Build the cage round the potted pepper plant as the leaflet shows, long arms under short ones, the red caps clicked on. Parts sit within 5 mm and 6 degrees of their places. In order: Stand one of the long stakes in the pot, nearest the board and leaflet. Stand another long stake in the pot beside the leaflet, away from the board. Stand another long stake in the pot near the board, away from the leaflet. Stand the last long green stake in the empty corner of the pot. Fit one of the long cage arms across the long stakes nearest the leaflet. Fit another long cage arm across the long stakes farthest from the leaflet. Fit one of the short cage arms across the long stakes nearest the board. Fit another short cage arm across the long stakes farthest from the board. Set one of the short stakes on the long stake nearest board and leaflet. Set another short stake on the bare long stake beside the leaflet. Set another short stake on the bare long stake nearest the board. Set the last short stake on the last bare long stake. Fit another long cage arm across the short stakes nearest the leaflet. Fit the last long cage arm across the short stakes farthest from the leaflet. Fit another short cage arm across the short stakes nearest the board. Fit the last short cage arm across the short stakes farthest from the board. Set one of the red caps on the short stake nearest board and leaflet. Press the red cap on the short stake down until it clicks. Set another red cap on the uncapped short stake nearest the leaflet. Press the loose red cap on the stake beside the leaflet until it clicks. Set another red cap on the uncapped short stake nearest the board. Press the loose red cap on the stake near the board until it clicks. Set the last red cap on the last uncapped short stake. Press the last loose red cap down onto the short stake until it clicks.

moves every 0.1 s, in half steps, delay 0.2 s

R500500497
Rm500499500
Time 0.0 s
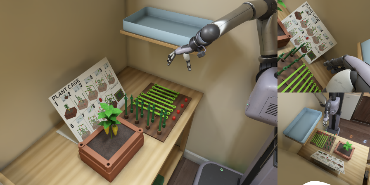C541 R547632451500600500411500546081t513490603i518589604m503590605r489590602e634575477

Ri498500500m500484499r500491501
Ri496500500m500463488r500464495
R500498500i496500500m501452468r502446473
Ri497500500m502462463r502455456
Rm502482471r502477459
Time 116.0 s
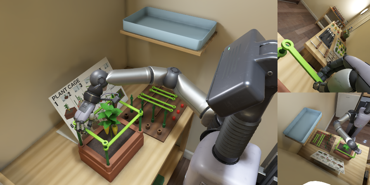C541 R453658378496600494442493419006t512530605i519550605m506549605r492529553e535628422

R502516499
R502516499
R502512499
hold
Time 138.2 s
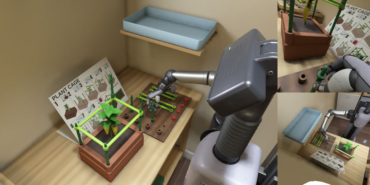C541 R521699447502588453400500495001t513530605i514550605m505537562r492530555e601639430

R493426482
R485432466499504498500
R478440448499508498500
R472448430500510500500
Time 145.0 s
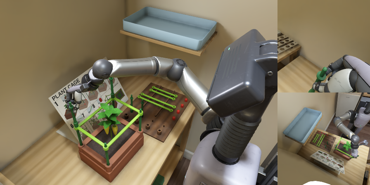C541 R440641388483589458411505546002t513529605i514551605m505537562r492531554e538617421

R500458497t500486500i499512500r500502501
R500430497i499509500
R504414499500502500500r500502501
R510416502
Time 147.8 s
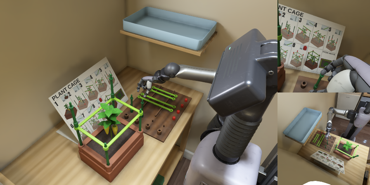C541 R506672450462588471441501580024t513514605i513565605m505537562r492533555e610638426

R504554517
hold
R500508500
R499500498
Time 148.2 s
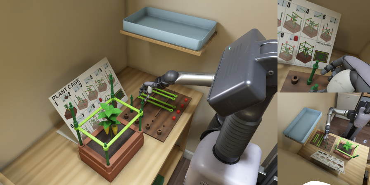C541 R508685456461588474446500584024t513514605i513565605m505537562r492533555e610639426

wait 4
R496498498
hold
hold
hold
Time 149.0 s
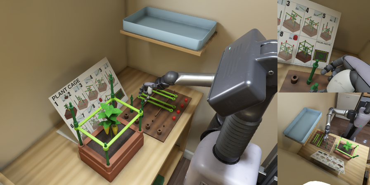C541 R508685456460588474446500584024t513514605i513565605m505537562r492533555e609639426

R499498498
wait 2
R500528500t500507500i500495500
R500554500500502500500
R502572499i500495500
R502566499t500506500i500495500
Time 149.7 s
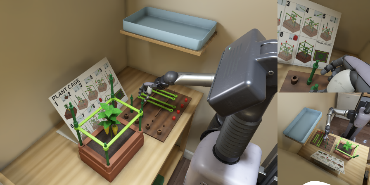C541 R507687457460588474446500584021t513516605i513563605m505537562r492533555e609639426

R502548499t500506500i500495500
R500530497i500495500
R499514498t500506500i500495500
Rt500506500i500495500
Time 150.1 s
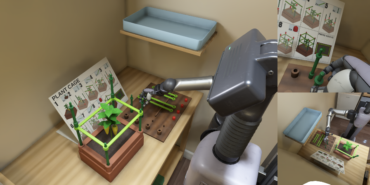C541 R508698457460588475447500585011t513523605i513557605m505536562r492533555e607640427

Rt500506500i500495500
Rt500506499i501494500
Rt500506499i501494500
Rt500504499i500497499
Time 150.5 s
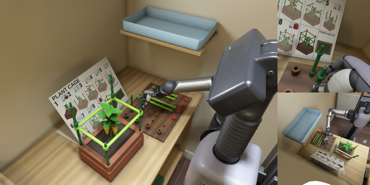C541 R507699457460588475447500585002t513529605i513552606m505536562r492533555e607640427

Rt501508497i501493497m500500498r500501499
Rt501510496i501491496m500500497r500500497
hold
Ri501491497m500500497r500500498
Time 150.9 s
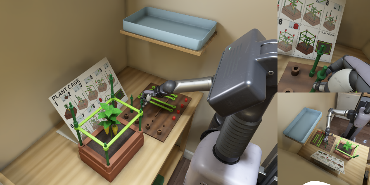C541 R507699457460588475447500585000t513531605i513550606m505537562r492534555e607640427

Rr500498499
hold
hold
Rr500499500
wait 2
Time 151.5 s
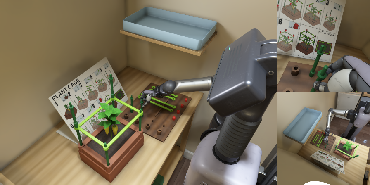C541 R507699457460588475447500585000t513531604i513550605m505537558r492532552e607640427

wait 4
R499476498
R499450496500498500500
R500426490500492500500
R501412482500482500500
R501402466500474500500
R501392450500466500500
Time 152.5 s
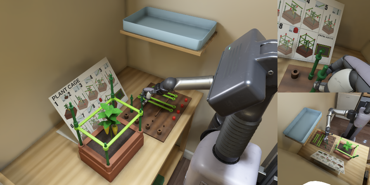C541 R507693456460588474446500584000t513531604i513550605m505537558r492532552e608639427

R500386433500462500500
R500384420500460500500
R498384412500458500500
R497386407500458500500
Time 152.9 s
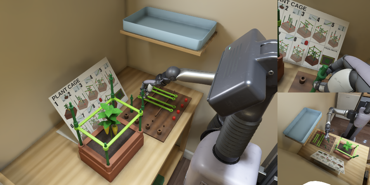C541 R508673448466588467430500572000t513531604i513550605m505537558r492532552e611639425

R493388405500458500500
R489390404500458500500
R483388406500458500500
R478388410500458500500
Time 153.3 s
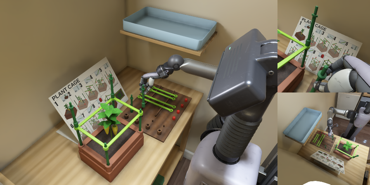C541 R507654433475588460415500553000t513531604i513550605m505537558r492531552e609636426

R474392418500460500500
R474406423499464498500
R478440435498474501500e452474513
R484474449498484501500
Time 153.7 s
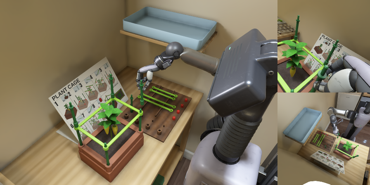C541 R504636418485588456405500531000t513531604i513550605m505537558r492531552e599629430

R492496468
R496500483500496500500
hold
hold
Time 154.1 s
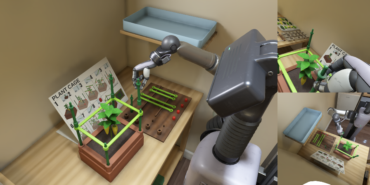C541 R502631410489588454402500522000t513531604i513550605m505537558r492532552e595628431

R499500498
hold
hold
hold
R500500497
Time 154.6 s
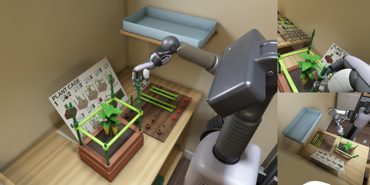C541 R502631410490588454402500521000t513531604i513550605m505537558r492532552e595628431

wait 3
R509512498501500504500
R516524495502500509500
R517528496
R512522496
R503516497
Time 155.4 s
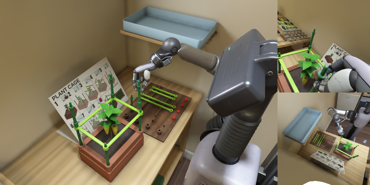C541 R503634409487588455402497521000t513531604i513550605m505537558r492531552e599630430

R499514498
R497512497
R499512498
R499514498
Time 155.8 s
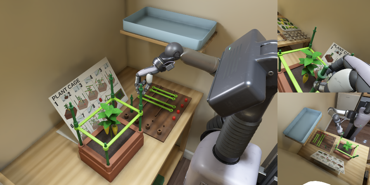C541 R504637409486588455402496521000t513531604i513550605m505537558r492532552e601631430

R499518498
R499520498
R500520497
R500514497
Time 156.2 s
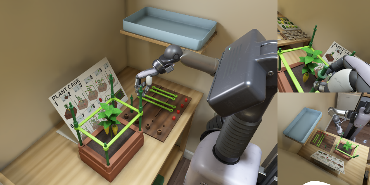C541 R504639409486588455402496521000t513531604i513550605m505537558r492531552e601632430

R500508497
hold
R499502498500500500500
hold
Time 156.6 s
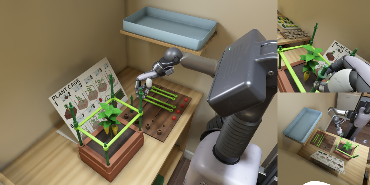C541 R504642409486588455402496521000t513531604i513550605m505537558r492531552e602633429

hold
R497500497t500505499i501496499
R497498497t500501500i500499500
R499496498t500498500i500502500
R499494498t500497500i499503500
R499492498t500496500i499504500
R499486498t500491500i500508500m500500501r500501501
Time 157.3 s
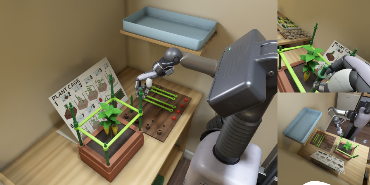C541 R504641409486588455402496521002t513530605i513551605m505537558r492532552e602633429

R499460498t500486500i500512500m500500502r500501502
R499434498r500502502
R497420500m500500502r500501502
R497426505m500500503
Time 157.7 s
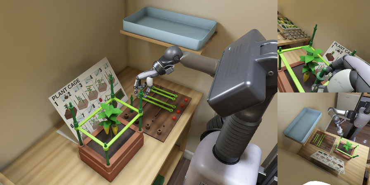C541 R504639409486588455402496521013t513522605i513558605m505537559r492532553e601632430

R492456519r500501501
R488490536500502500500
R485530551500512500500
R481560562499526498500
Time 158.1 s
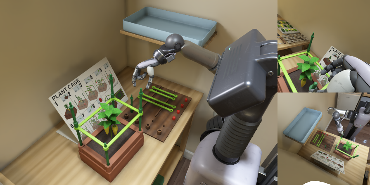C541 R504627410486588455402496521023t513515605i513565605m505537562r492533555e597628431

R480586568500536497500
R480598570499542496500
R481606569499544496500
R483610568499546496500
